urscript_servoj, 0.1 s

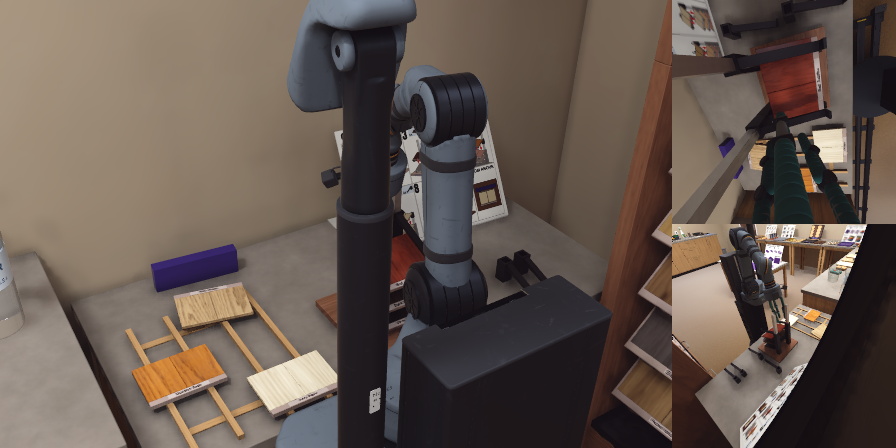R joints 50 -37 0 122 -9 51 31, 484 -178 228, 26 0 -97, -84 -50 -22, 44. Torso joints 704. Base. Camera -566 495 1037, 73 -43 -53, -51 -86 0
servoj([0.8754, -0.6507, 0.0087, 2.1229, -0.1513, 0.8827, 0.5363])
rq_move(167)
set_torso([0.704])
set_base([0.000, 0.000, 0.0000])

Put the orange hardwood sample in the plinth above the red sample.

servoj([0.8574, -0.6472, 0.0044, 2.1119, -0.1648, 0.9104, 0.5567])
set_base([0.000, 0.000, -0.0002])
